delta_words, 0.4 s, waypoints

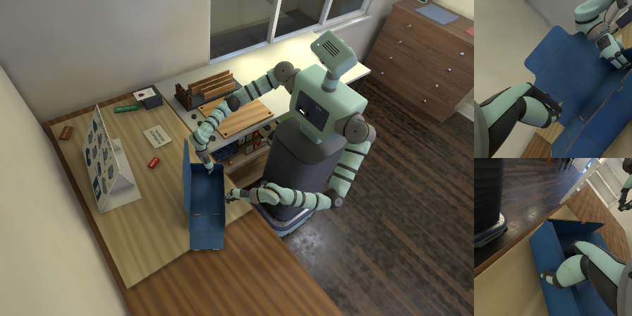R -50 1198 840, -13 97 19, 55 23 -80, 2, tips 18 31 104, 16 49 105, 4 44 103. L 60 1091 606, -47 88 3, 88 47 -6, 0, tips 13 -40 102, 19 -46 106, 3 -39 104. Base. Camera 2050, 7 79 61, 100 -9 0

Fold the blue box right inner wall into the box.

R left 4 near 3 ccw 2 close 2t495529485i500477488m500499499 L right 0 tipaway 0t499499501i500502499m500499500 B500500500
